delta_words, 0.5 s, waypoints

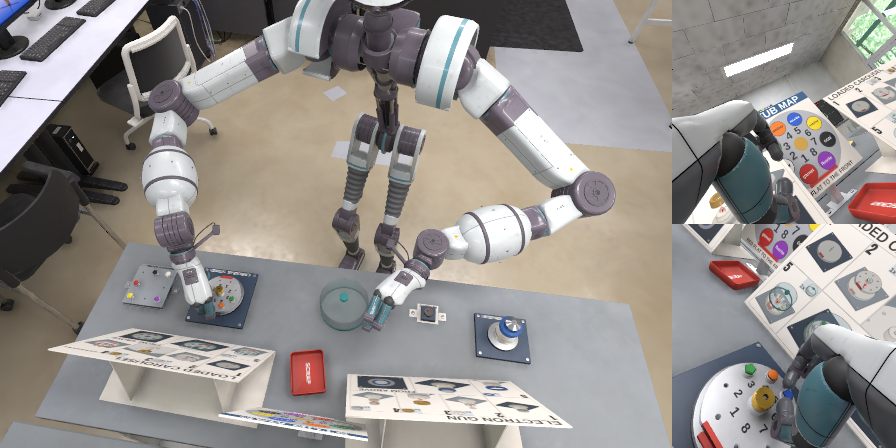R -381 1074 496, 1 100 -4, 28 -4 -96, 6, tips 24 39 133, 27 75 136, 9 55 79. L 64 930 364, -44 64 -63, 37 77 52, 14, tips 24 -34 133, 26 -83 136, 9 -54 93. Camera 1104, -2 81 59, 100 2 0

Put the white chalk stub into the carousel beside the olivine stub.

R left 47 up 37 away 33 tipnear 1 cw 6 open 7t500497500i499507500m500499512 L right 0 open 1t500501500i500500500m500500500
